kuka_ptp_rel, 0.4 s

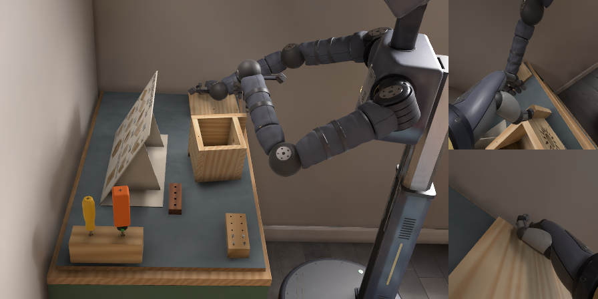R joints 67 23 -101 41 28 -80 118, 679 -428 16, 11 -41 -91, 24 -87 42, 0, tips 54 89 71, 21 93 126, 4 93 126, -12 94 121, -29 89 109. L joints 60 22 -53 101 79 -74 -18, 488 -39 235, 2 -14 -99, -11 98 -15, 46, tips 16 -16 124, 21 -77 125, 4 -77 125, -13 -78 122, -28 -80 109. Torso joints 791. Base. Camera 394 1552 1093, 8 -83 -55, -99 -15 8

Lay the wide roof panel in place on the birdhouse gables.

R: PTP_REL {A1 0.17, A2 -2.14, A3 -1.21, A4 6.05, A5 0.82, A6 -7.03, A7 4.10}
R: SET_index({index_x -0.7, index_y -1.1, index_z -0.4})
R: SET_little({little_x 1.2, little_y 0.7, little_z -0.1})
L: PTP_REL {A1 0.07, A2 0.00, A3 0.06, A4 -0.14, A5 0.13, A6 -0.05, A7 -0.10}
L: GRIP(45.8)
